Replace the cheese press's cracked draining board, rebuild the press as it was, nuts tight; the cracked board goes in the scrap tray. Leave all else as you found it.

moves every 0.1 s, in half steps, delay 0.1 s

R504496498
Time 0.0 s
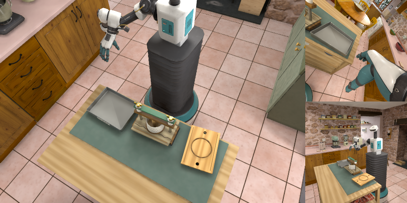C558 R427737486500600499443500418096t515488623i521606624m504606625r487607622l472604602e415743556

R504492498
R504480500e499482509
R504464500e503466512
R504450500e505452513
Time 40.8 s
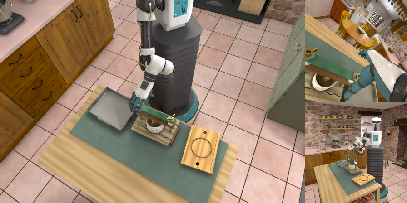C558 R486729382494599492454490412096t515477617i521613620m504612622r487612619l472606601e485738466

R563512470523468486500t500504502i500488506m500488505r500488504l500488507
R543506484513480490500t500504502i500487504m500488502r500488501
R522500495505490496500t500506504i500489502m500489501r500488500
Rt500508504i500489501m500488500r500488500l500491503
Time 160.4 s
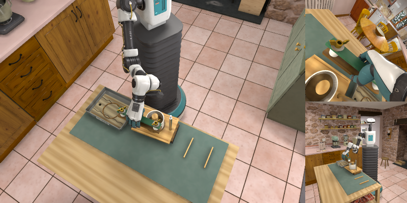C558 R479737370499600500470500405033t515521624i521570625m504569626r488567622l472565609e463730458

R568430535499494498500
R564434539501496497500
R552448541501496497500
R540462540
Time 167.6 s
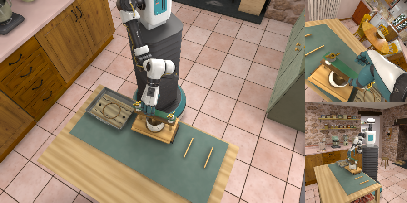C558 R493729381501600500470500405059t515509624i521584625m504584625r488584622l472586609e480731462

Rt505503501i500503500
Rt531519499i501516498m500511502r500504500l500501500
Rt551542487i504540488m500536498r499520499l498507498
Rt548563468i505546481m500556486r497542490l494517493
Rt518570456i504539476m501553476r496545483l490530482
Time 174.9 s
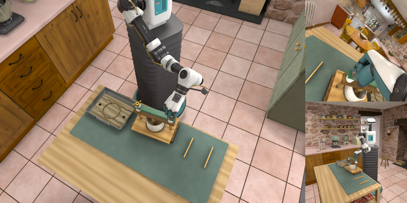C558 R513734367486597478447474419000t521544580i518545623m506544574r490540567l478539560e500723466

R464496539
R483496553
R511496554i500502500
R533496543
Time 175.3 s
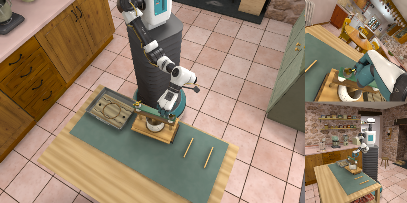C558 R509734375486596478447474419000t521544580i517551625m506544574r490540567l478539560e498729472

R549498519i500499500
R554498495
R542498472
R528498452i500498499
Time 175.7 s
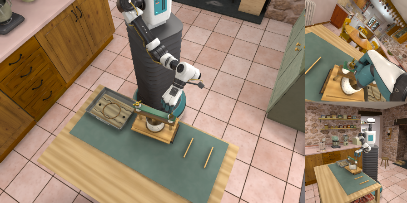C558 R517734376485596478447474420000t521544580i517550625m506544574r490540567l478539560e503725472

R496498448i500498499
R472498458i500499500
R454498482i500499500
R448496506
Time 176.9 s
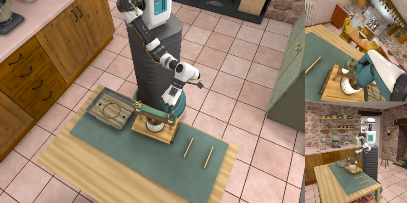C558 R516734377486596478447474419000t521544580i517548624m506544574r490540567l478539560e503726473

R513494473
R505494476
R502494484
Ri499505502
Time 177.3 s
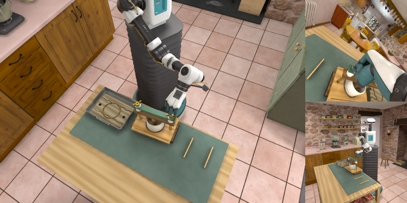C558 R518734373485597478447474419000t521544580i518545623m506544574r490540567l478539560e504723469

hold
Ri499507502
Ri499509503
R498498505i498511504
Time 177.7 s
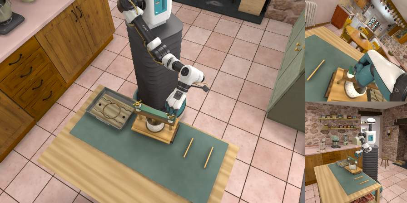C558 R519734373486596478447474419000t521544580i518543622m506544574r490540567l478539560e504723469

R497498519
R491478525i498510503
R488446524
R492434516i500501500
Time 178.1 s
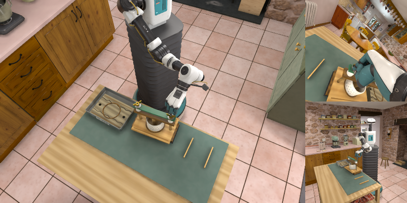C558 R518732375486596478447474419000t521544580i516553626m506544574r490540567l478539560e504724471

R497456510i501496499
Ri501495499
hold
hold
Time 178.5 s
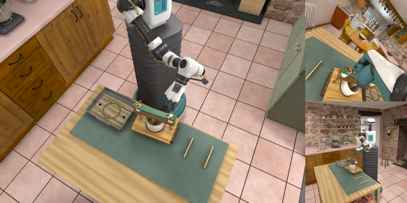C558 R517725377486596478447474419000t521544580i517549625m506544574r490540567l478539560e505722470

hold
hold
hold
R499496503
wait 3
R481492506500502500500
R459488510502504499500
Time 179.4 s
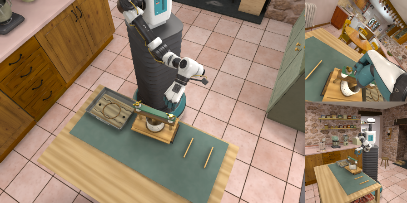C558 R517725376486596478447474419000t521544580i517548625m506544574r490540567l478539560e505723470

R429482516501506497500
R410480524501506497500
R398484531501506497500
R399488537502506499500
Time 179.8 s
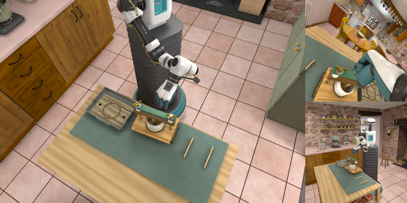C558 R502723379487597479444475421000t521544580i517548625m506544574r490540567l478539560e496729469

R402492545
R406496550500500500500
R408502555499496503500
R416506558497494503500
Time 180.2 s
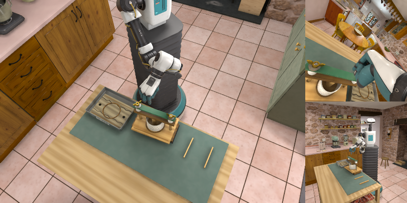C558 R480722389487597479443476422000t521544580i517548625m506544574r490540567l478539560e481737472

R434506551500492504500
R454504541500494504500
R477500523
R494500511
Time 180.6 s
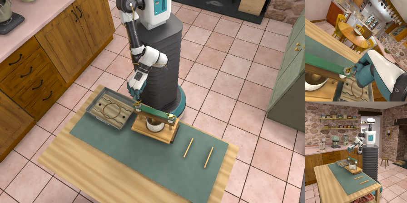C558 R470724397486596478447474419000t521544580i517548625m506544574r490540567l478539560e470742477

R503498503500500500500
R503498501
hold
hold
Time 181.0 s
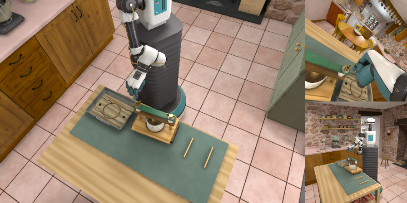C558 R470724397486597478447474419000t521544580i517548625m506544574r490540567l478539560e470742477

hold
R503514503
R503534503
R503546503
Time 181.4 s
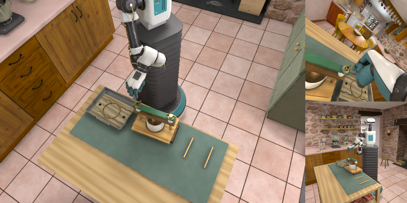C558 R470727397486597478447474419000t521544580i517548625m506544574r490540567l478539560e469743479

R505542502
R516524496
R526508489
R528498478
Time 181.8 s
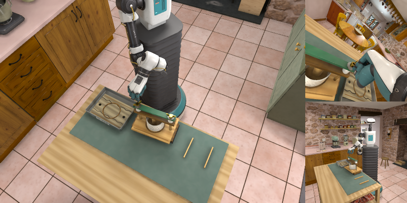C558 R473733395485597478447474420000t521544580i517548625m506544574r490540567l478539560e470745482

R520498470i500499500
R505498459i500498500
R488498455i500501500
R467498466
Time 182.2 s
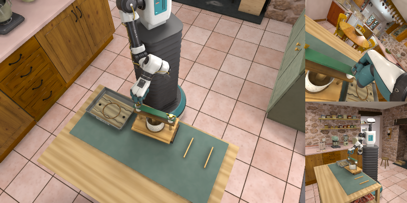C558 R474733389485597478447474419000t521544580i518544623m506544574r490540567l478539560e470742477

R453498487i499502501
R452498515i499502501
R463496537
R485496552i499505502
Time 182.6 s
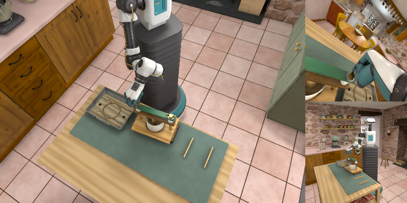C558 R465734390486597478447474419000t521544580i517546624m506544574r490540567l478539560e459743476

R509496555i499504501
R535496542i499503501
R549498523i500501500
R552498496i499500500
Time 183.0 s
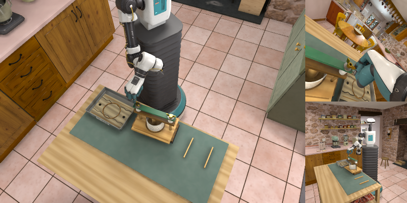C558 R469733397486596478447474420000t521544580i516554626m506544574r490540567l478539560e466745483

R544498471i500497499
R524498453i501496499
R499498446
R474498457i500498499
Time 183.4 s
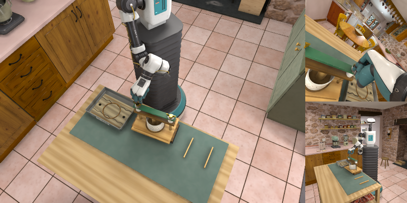C558 R474734390485597478447474419000t521544580i518546624m506544574r490540567l478539560e471743478

R456498477i500501500
R450498505i499503501
R456496529i499504502
R476496547
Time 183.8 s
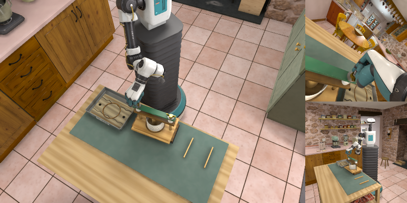C558 R466734388486597478447474419000t521544580i518546624m506544574r490540567l478539560e460743476

R499496555i500502501
R526498548i500502500
R544498534
R552498507
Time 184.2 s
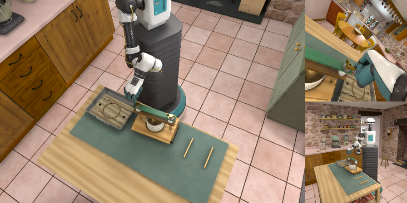C558 R468734396486596478447474420000t521544580i517549625m506544574r490540567l478539560e465745482

R551498481i499501500
R531498459
R507498449
R481498454
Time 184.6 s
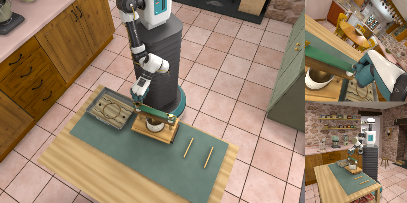C558 R474734389485597478447474419000t521544580i518545624m506544574r490540567l478539560e471743479

R461498468i499504501
R452496494i499504501
R454496519
R470496543i499505501
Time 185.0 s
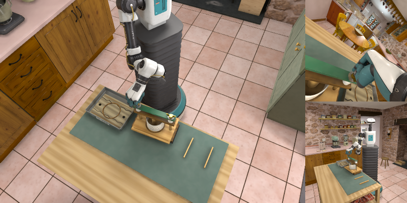C558 R467734387486597478447474419000t521544580i518545624m506544574r490540567l478539560e461742476

R488496555
R515496552i499505502
R538498539i499506502
R552498515i499504501
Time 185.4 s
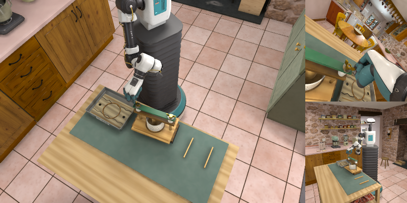C558 R469734397486596478447474420000t521544580i516553626m506544574r490540567l478539560e463745482

R553498491i499500500
R539498464i500497499
R523498445i500497499
R491500447i500499500
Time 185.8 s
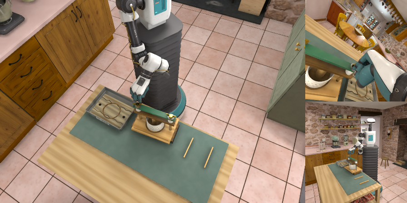C558 R475734392485597478447474420000t521544580i517548625m506544574r490540567l478539560e472743480

R468498459
R453498485i500502501
R450496510i499503501
R462496535
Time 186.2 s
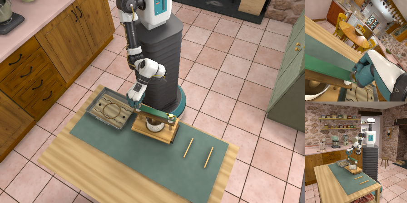C558 R466735387486597478447474419000t521544580i517548624m506544574r490540567l478539560e461742476

R482496551
R507498553
R530498546
R547498524i500498499
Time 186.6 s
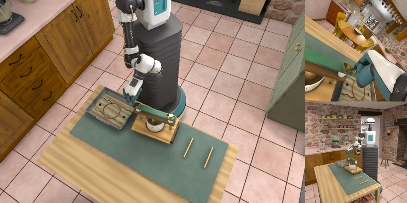C558 R467735396486596478447474420000t521544580i517552626m506544574r490540567l478539560e462745482

R553498502i500497499
R543496483i500497499
R529494471i501493498
R513494469
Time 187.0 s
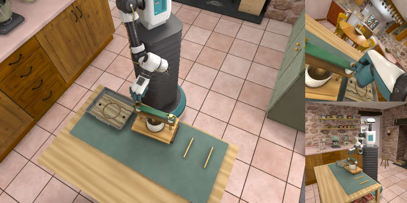C558 R474734394485597478447474420000t521544580i517547624m506544574r490540567l478539560e472744482

R506496472i500498499
Ri499502501
R501496491i499504502
Ri499506502
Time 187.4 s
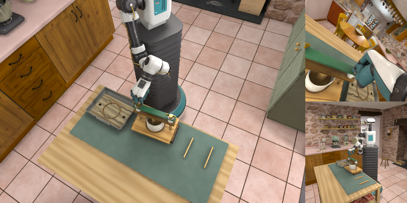C558 R475734391486597478447474419000t521543580i518542622m506544574r490540567l478539560e472743479

hold
Ri499506502
R500498504i499507503
R499498518i498508503
R497480525i498508503
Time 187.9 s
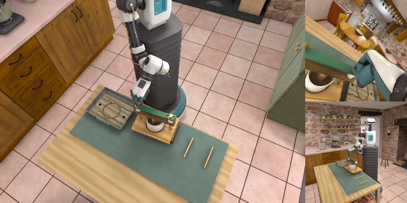C558 R475734392486597478447474419000t521544580i518546624m506544574r490540567l478539560e472744480

R494446522i499507502
R495436515i499503501
R499458509i500501500
Ri500499500
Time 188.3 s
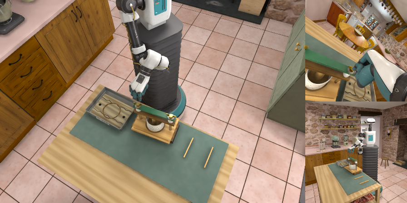C558 R474726395486596478447474419000t521544580i517549625m506544574r490540567l478539560e474742477

hold
hold
hold
R505482511
R510468520
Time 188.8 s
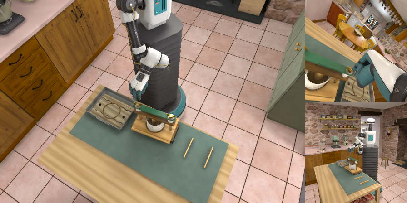C558 R474726395486597478447474419000t521544580i517548625m506544574r490540567l478539560e474742477

R518450534
R519444542
R517448541
R511460532
